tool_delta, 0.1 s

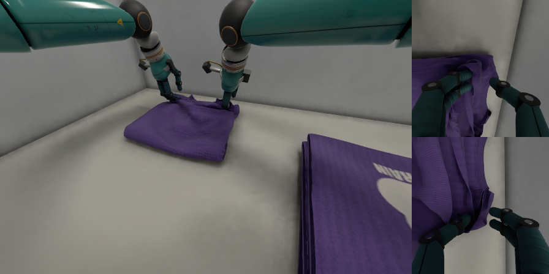R 79 188 453, 8 83 55, 32 -55 77, 31, tips 0 -25 145, 12 22 147, -12 23 146. L -112 189 523, 23 88 42, 32 -48 82, 29, tips 0 24 146, 12 -22 146, -12 -22 146. Base. Head 10 38. Camera 247, 0 62 79, 100 0 0

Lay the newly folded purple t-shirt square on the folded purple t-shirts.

R501509494502499500499t500501500i500500500m500500500 L499508493502500500502i500500500m500499500 B500500500
